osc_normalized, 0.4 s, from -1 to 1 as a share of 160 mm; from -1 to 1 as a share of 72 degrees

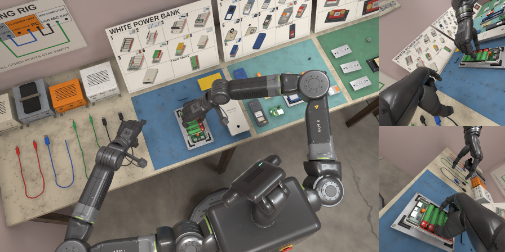R 475 54 48, 1 0 -100, 6 100 0, 22, tips 17 21 124, 21 73 125, 6 43 74, -10 40 66, -21 39 59. L 484 266 102, 20 -17 -97, -74 62 -26, 50, tips 15 -3 125, 16 -91 125, 7 -44 74, -10 -40 66, -22 -39 59. Base. Camera 55 209 1279, 32 -10 -94, -34 -94 -1

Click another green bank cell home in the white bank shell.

[-0.010, -0.003, -0.110, 0.000, 0.000, 0.000, 0.55, 0.000, 0.000, 0.000, 0.000, 0.000, 0.000, 0.000, 0.000, 0.000, 0.000, 0.000, 0.000, 0.000, 0.000, 0.000, -0.004, -0.001, 0.003, 0.000, 0.000, 0.000, -0.04, 0.000, 0.000, 0.000, 0.000, 0.000, 0.000, 0.000, 0.000, 0.000, 0.000, 0.000, 0.000, 0.000, 0.000, 0.000, 0.000, 0.000, 0.000]
